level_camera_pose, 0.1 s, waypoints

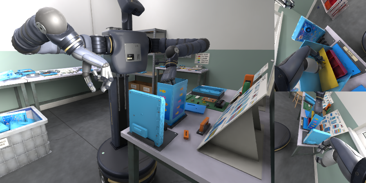R -134 128 459, 0 100 0, 95 0 31, 16, tips 15 32 124, 23 62 125, 6 63 125, -10 40 66, -21 39 59. L 175 230 712, 32 95 -5, 63 -17 76, 0, tips 15 -38 124, 24 -53 126, 6 -54 125, -10 -43 56, -21 -39 53. Base. Camera 381, 0 30 96, 100 1 0
R466532365500600500595500531016t500500500i500500500m500500500r500500500l500500500 L544558428532595495563483576000t500500500i500500500m500500500r500500500l500500500 B500500500

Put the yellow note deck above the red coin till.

R467532365500600500595500532016t500499500m500501500 L544558428531595494563485576000t503484494i498508496m499507496r500501499l501500500
